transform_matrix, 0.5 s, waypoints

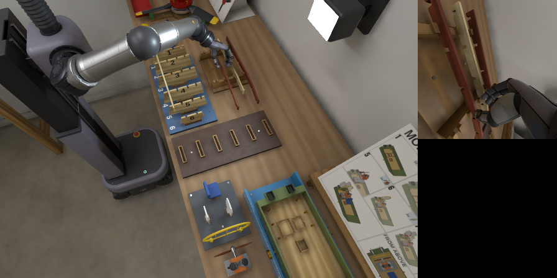R 606 -111 85, -3 -47 -88, 100 3 -5, 22, tips 13 22 104, 18 56 105, 3 57 105, -10 57 102. Base. Camera 333 -822 843, 12 46 -88, 95 -32 -4
matrix: -0.050 0.998 -0.026 0.606 0.882 0.032 -0.471 -0.111 -0.469 -0.047 -0.882 0.085; gripper: 0.022; thumb: 0.013 0.022 0.104; index: 0.018 0.056 0.105; middle: 0.003 0.057 0.105; ring: -0.010 0.057 0.102
base: 0.000 0.000 0.000

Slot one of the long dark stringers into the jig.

matrix: -0.050 0.998 -0.024 0.607 0.882 0.033 -0.470 -0.111 -0.468 -0.045 -0.883 0.048; gripper: 0.021; thumb: 0.013 0.023 0.104
